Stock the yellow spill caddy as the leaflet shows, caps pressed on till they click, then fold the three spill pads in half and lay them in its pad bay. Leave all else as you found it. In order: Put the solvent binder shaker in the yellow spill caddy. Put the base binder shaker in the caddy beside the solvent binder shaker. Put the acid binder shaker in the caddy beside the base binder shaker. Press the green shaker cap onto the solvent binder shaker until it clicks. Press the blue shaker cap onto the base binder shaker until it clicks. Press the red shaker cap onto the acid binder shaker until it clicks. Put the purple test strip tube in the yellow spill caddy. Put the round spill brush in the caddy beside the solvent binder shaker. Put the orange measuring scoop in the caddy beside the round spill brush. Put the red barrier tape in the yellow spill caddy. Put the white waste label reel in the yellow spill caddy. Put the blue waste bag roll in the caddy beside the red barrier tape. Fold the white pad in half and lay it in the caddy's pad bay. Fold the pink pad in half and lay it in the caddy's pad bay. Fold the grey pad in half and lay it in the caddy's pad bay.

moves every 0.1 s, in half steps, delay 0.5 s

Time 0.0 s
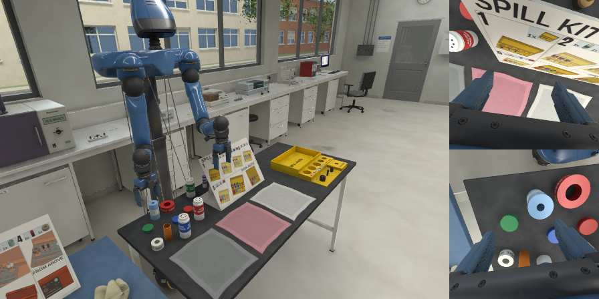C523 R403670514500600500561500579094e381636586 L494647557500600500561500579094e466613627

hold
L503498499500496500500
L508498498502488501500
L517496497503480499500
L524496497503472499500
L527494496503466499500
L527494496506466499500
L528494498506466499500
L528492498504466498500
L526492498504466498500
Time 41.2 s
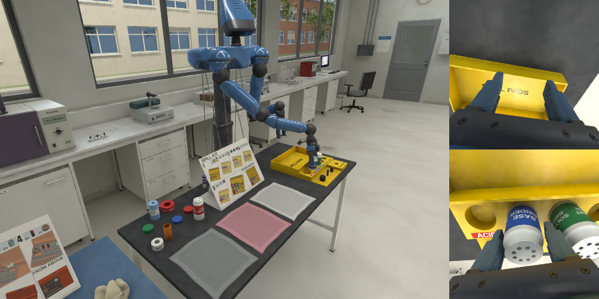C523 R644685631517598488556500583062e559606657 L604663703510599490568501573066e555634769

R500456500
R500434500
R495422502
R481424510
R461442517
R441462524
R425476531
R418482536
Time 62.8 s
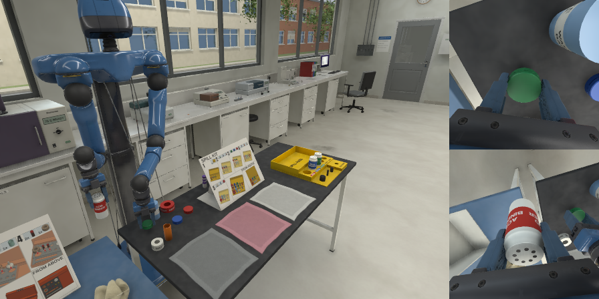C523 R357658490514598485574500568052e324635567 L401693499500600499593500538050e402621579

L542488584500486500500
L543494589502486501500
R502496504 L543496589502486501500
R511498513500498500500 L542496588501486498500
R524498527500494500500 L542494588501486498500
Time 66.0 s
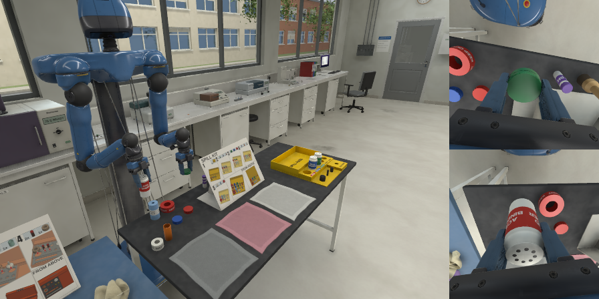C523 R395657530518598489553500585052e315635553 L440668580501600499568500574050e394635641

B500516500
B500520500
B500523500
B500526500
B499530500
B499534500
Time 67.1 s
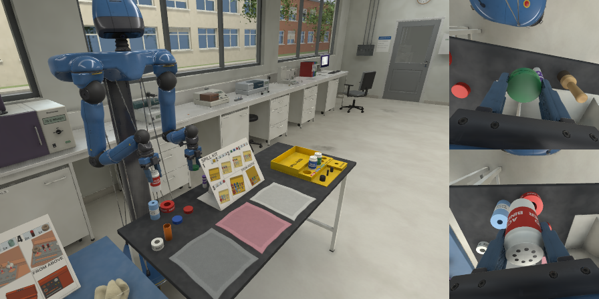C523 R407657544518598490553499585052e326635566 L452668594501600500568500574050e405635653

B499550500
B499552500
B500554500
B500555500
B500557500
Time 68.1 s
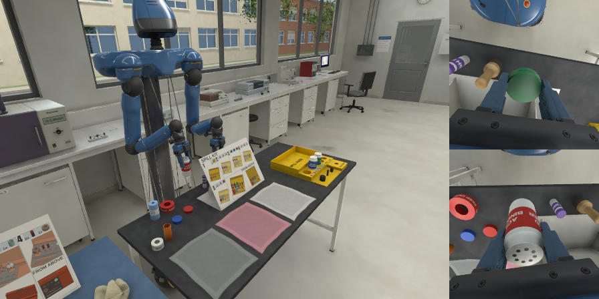C523 R443657584518598489553500585052e361635604 L488668634501600499568500574050e440635692

B500560500
B499559500
B499558500
B500557500
B500556500
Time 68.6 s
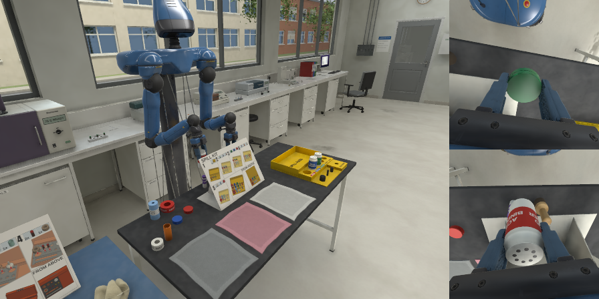C523 R465657608518598489553500584052e383635629 L510668658501600499568500574050e462635716

B500554500
B499552500
B499551500
B500549499
B500547500
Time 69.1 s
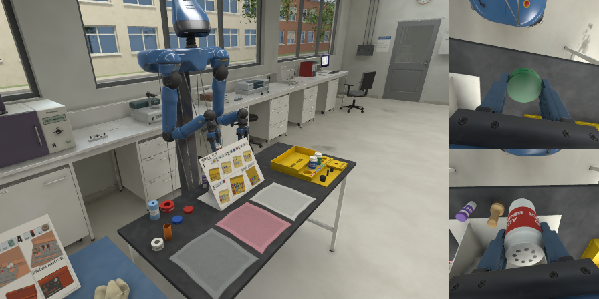C523 R487657633518598489553500585052e405635653 L532668682501600499568500574050e484635741

B500544500
B499541500
B500538500
B500535500
B500531500
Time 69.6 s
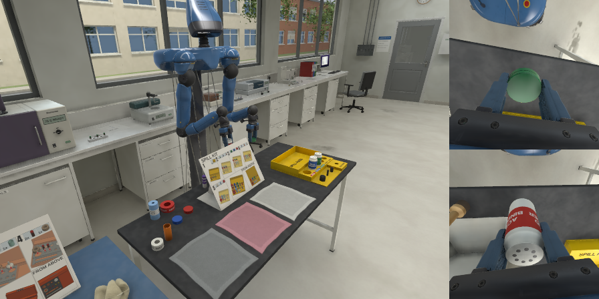C523 R506657654518598489554500584052e424635675 L551668703501600499568500574050e503635762

B499528500
B500525500
B500521500
B500517500
B500513500
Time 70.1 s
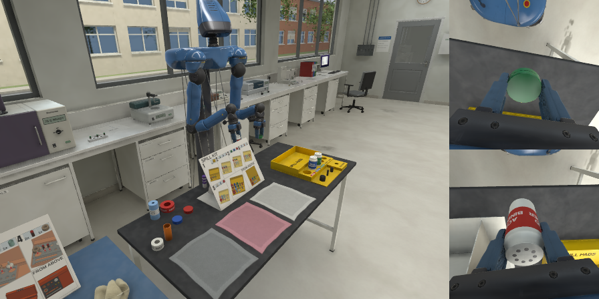C523 R520657670517598489554500584052e439635691 L565668720501600499568500574050e518635779

B500509500
B500505500
hold
B505500500
B513500500
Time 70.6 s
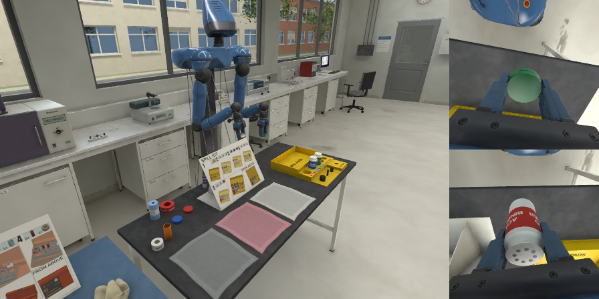C523 R528657679517598489554500584052e448635701 L573668729501600499568500574050e527635789

B521500500
B528500500
B533501500
B536501500
B537500500
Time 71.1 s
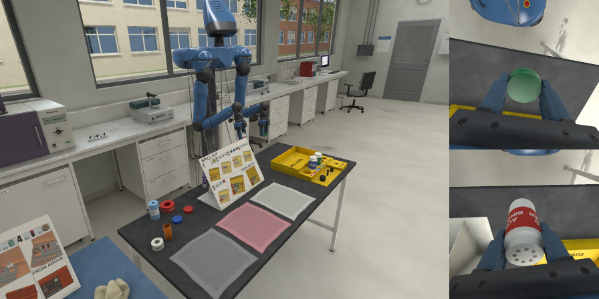C523 R530657679518598489554500584052e450635702 L575668729501600499568500574050e529635790

B536500501
B534500501
B531500500
B526500500
B519500500
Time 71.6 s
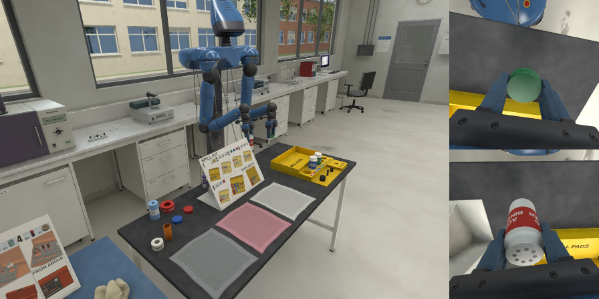C523 R543657667517598489554500584052e462635692 L588668717500600499568500574050e541635780

B511500500
hold
hold
hold
hold
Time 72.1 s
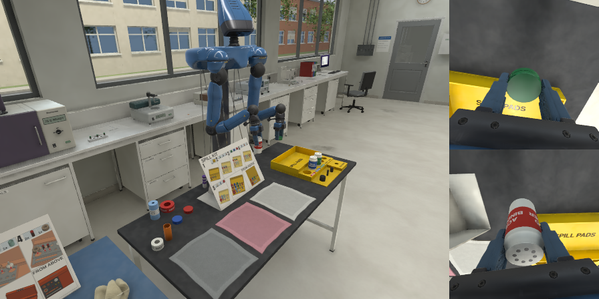C523 R556657656517598490553500585052e475635680 L601668706500600500568500574050e554635767

hold
hold
hold
hold
hold
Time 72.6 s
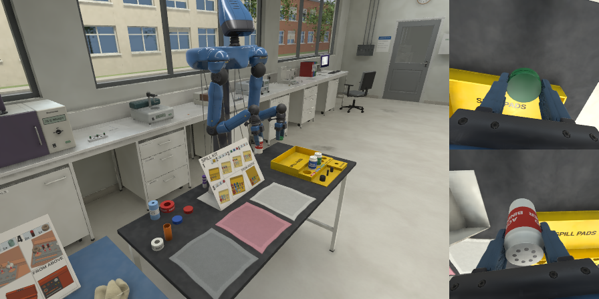C523 R556657655518598489553500585052e477635678 L601668705501600499568500574050e556635766

R500498500 L500498500
R517498491 L512502491
R536498481 L525508480
R559500469500502500500 L541514468
R576500460 L555514460
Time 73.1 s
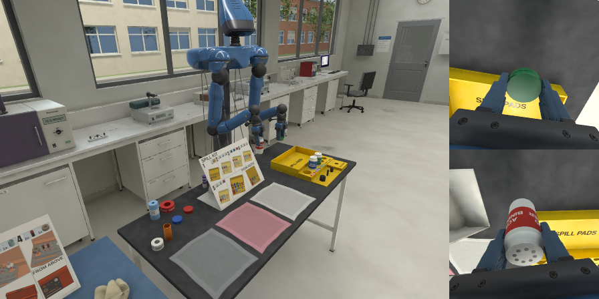C523 R557657655517598489553500585052e477635678 L602668705501600499568500574050e556635765

R581500459 L559512458
R581500459 L559508458500500500500
R578498460498502499500 L556500458
R577498459 L556496458
R577498459500502500500 L557494457
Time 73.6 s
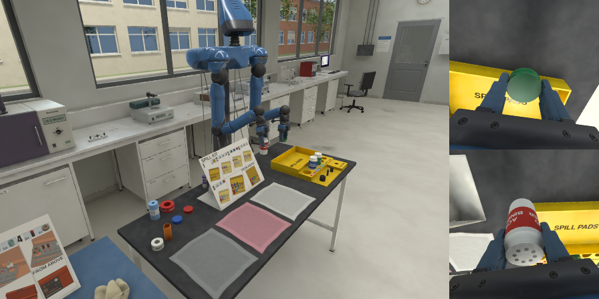C523 R567657650518598489554500584052e486636676 L609670700501600499568500574050e560636760

R579498458500502500500 L559492458
R581498459 L560492456
R579500458498502499500 L558492455
R578502460 L555488456
R577504461 L554486455
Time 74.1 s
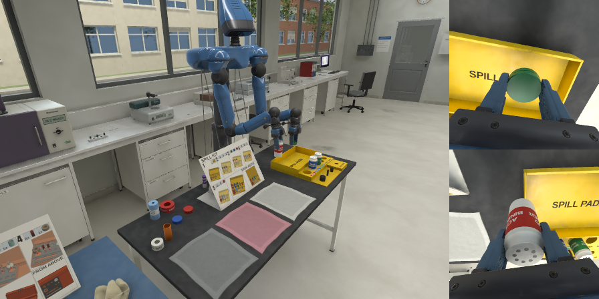C523 R589658638517598489555500583052e508635669 L625671688500600500568500574050e572636746

R577512461 L554486455
R575520462 L551486455
R570530466 L541488464
R559536474 L529490473
R533540487 L514494487
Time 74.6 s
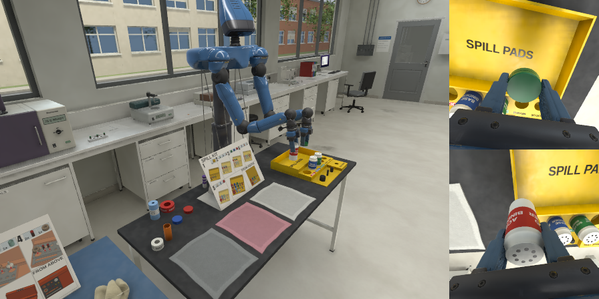C523 R611659627517598488556500583052e529628661 L641669675500600500568500574050e586631732

R509538496
R497522501
R496506502
hold
hold
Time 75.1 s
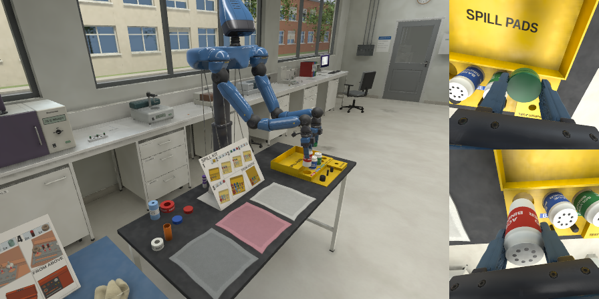C523 R630667617517598488556500583052e545616654 L653666665500600500568500574050e597624721

hold
hold
L500500500
R499496502
R500496500
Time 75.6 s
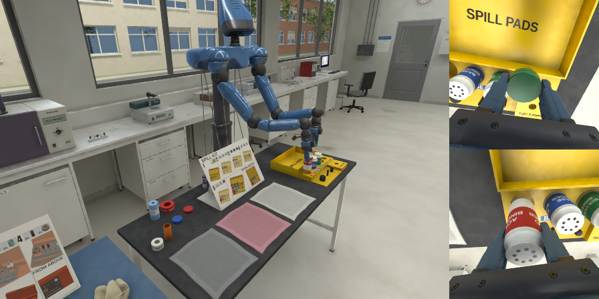C523 R630671617517598488556500583052e546616653 L653666665500600499568500574050e597624721

hold
hold
hold
L499500502
R499500502
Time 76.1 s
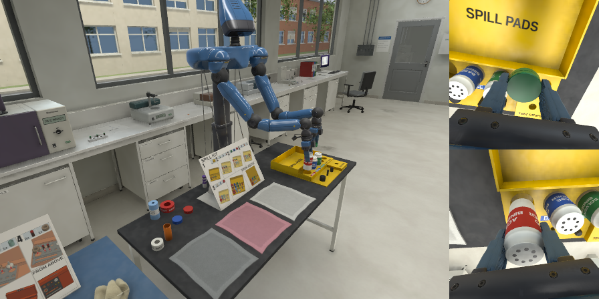C523 R631671617517598488556500583052e546616653 L653666665500600500568500574050e597624721

R499504502
R499508502
R500508500
R500508500
R500508500
R499508502
R499508502
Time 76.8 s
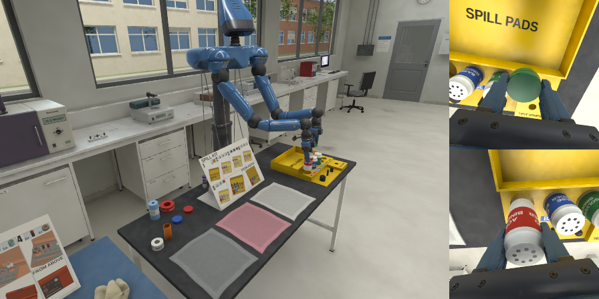C523 R631672617517598488556500583052e546616653 L653667665500600500568500574050e597624721

R499508502
R500508500
R500508500
R500508500
R500508500
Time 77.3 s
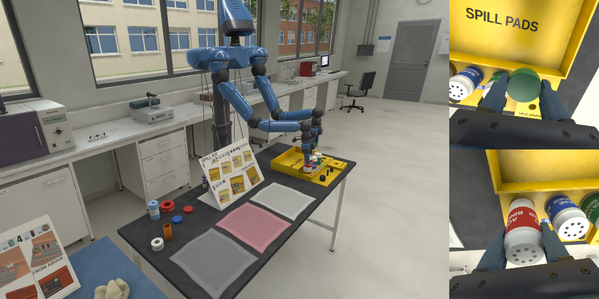C523 R631675617517598488556500583052e546616653 L653667665500600500568500574050e597624721

R499508502
R497508501
R497508501
R500508500
R500508500
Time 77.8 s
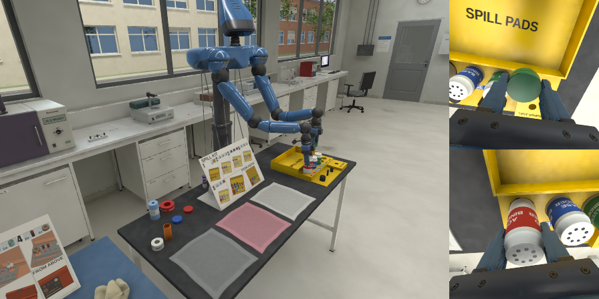C523 R631678617517598488556500583052e546615653 L653667665500600500568500574050e597624721

R499508502
R499508502
R499508502
R500508500
R500508500
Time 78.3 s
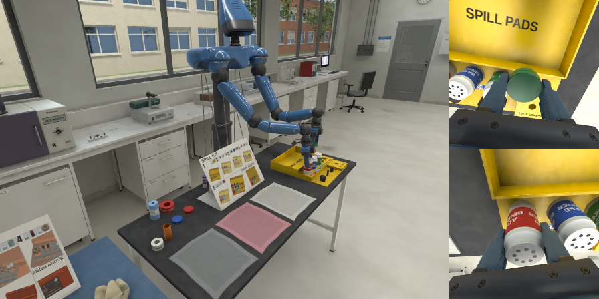C523 R631681617517598488556500583052e547615653 L653667665500600500568500574050e597624721

R500506500
R500508500
R500506500
R500498500
hold
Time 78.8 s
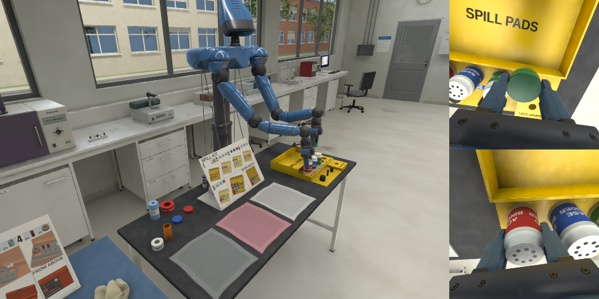C523 R631684617517598488556500583052e547615653 L653667665500600500568500574050e597624721

hold
hold
hold
hold
R499500502500500500510
